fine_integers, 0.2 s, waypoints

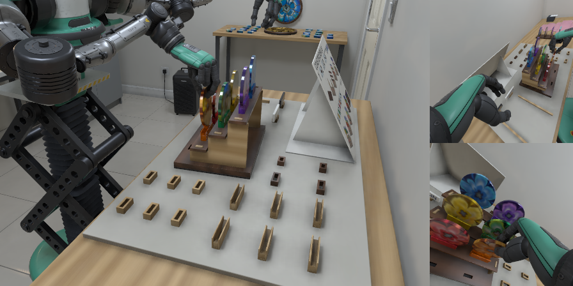R 459 -11 200, 16 1 -99, 99 -2 16, 3, tips 14 34 125, 24 50 126, 6 53 124, -10 43 56, -22 42 51. L 501 429 315, -22 -31 -92, -82 57 0, 40, tips 15 -19 125, 23 -74 125, 6 -74 125, -10 -40 66, -22 -39 59. Base. Camera 751 -827 501, -28 84 -46, 95 31 1
45948,-1052,20032,21674,21210,1792,266,1414,3368,12510,2416,4992,12559,583,5276,12424,-1004,4333,5559,-2195,4207,5092,50077,42940,31487,12901,-24636,2547,3997,1482,-1903,12463,2336,-7379,12543,623,-7421,12526,-975,-4048,6607,-2167,-3891,5926,0,0,0

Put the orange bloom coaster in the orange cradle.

45943,-1085,19757,22119,20881,1528,0,1968,5863,11604,2156,4178,12254,543,4627,12051,-1036,4277,5570,-2158,4206,5089,50074,42917,31503,12902,-24637,2549,4021,1470,-1877,12460,2334,-7384,12541,621,-7425,12522,-976,-4055,6569,-2150,-3892,5930,8,-15,-3
